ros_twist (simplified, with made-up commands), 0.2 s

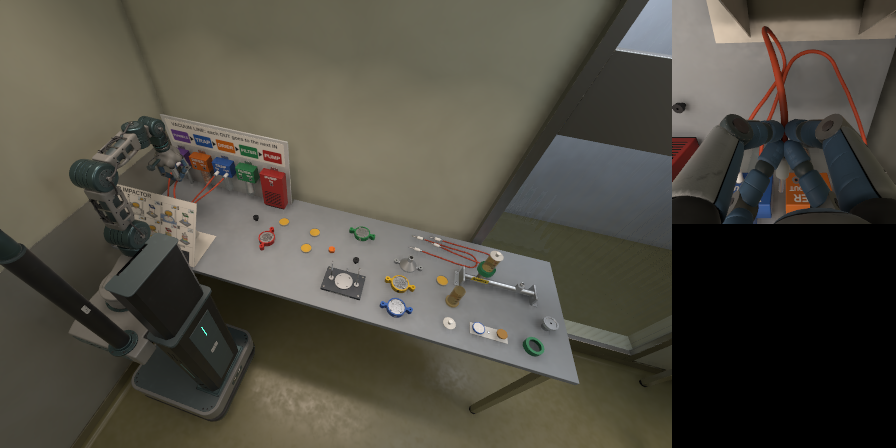R 123 -490 274, -1 -10 -100, 71 -70 6, 6, tips 0 -14 158, 15 0 159, 0 11 154, -11 0 154. Base. Camera -811 338 1183, 15 -65 -75, -96 -29 6

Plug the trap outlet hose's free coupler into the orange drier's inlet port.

twist: {linear: {x: 0.167, y: -0.098, z: -0.148}, angular: {x: 0.01, y: 0.02, z: 0.07}}
gripper: {position: 0.000}
thumb: {thumb_x: 0.000, thumb_y: 0.000, thumb_z: 0.000}
index: {index_x: 0.000, index_y: 0.000, index_z: 0.000}
middle: {middle_x: 0.000, middle_y: 0.000, middle_z: 0.000}
ring: {ring_x: 0.000, ring_y: 0.000, ring_z: 0.000}
cmd_vel: {linear: {x: 0.000, y: 0.000}, angular: {z: 0.00}}
